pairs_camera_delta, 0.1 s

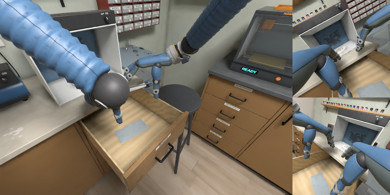R -30 -50 680, -31 82 49, -91 -40 9, 154, tips 26 -17 196, 37 165 199, 7 168 200, -22 169 194. L -176 32 588, -10 56 82, 63 67 -39, 154, tips 27 18 196, 37 -166 199, 7 -168 199, -22 -168 194. Camera 1325, 0 -77 -64

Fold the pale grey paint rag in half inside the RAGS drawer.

done
